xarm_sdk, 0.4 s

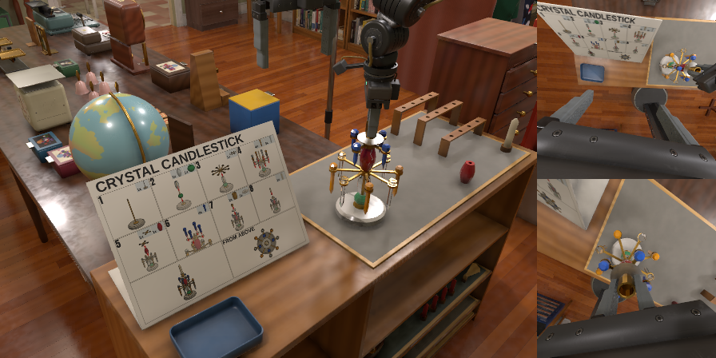R 546 10 249, 0 0 -100, 54 -84 0, 27. L 559 286 491, 0 0 -100, -34 -94 0, 110. Camera 132 850 728, 54 -63 -56, -76 -65 -1
right.set_servo_cartesian([545.9, 10.1, 249.4, -180.0, -0.1, 32.7])
right.set_gripper_position(207)
left.set_servo_cartesian([558.9, 286.3, 491.3, 179.9, -0.1, -20.0])
left.set_gripper_position(850)

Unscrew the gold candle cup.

right.set_servo_cartesian([546.1, 10.2, 249.2, -180.0, 0.0, 86.1])
right.set_gripper_position(167)
left.set_servo_cartesian([559.1, 286.9, 491.2, 179.9, -0.1, -20.0])
